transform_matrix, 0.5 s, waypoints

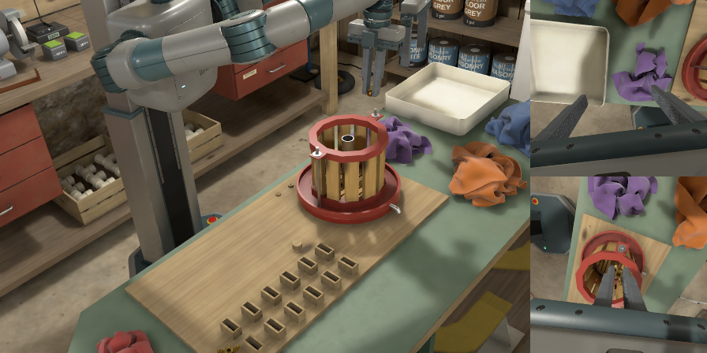R 661 34 284, -2 -11 -99, 100 -6 -1, 16. L 666 341 257, 0 0 -100, 0 -100 0, 128. Base. Camera 1143 -1193 967, -46 68 -58, 86 51 -9
right matrix: 0.058 0.998 -0.019 0.661 0.992 -0.060 -0.111 0.034 -0.112 -0.012 -0.994 0.284; gripper: 0.016
left matrix: 1.000 0.001 -0.002 0.666 0.001 -1.000 -0.001 0.341 -0.002 0.001 -1.000 0.257; gripper: 0.128
base: 0.000 0.000 0.000

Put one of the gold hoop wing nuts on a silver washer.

right matrix: 0.058 0.998 -0.011 0.664 0.992 -0.058 -0.108 0.062 -0.108 -0.005 -0.994 0.276; gripper: 0.000
left matrix: 1.000 0.001 -0.001 0.666 0.001 -1.000 0.001 0.340 -0.001 -0.001 -1.000 0.257
